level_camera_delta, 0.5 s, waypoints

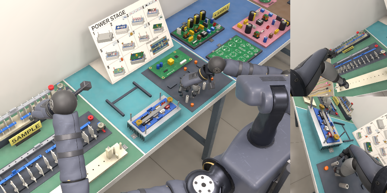R 205 1290 1137, 0 100 0, -99 0 12, 13, tips 15 27 124, 15 67 125, 6 44 75, -10 40 66, -22 39 60. L -287 980 741, 0 100 0, 77 0 -64, 96, tips 15 12 123, 21 -106 124, 4 -106 125, -13 -107 122, -28 -104 102. Base. Camera 1333, 1 75 66, 100 -1 0

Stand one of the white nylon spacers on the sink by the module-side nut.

R500506499500500500493t500505500i500496500m500500500r500500500l501500500 L500500500 B500500500
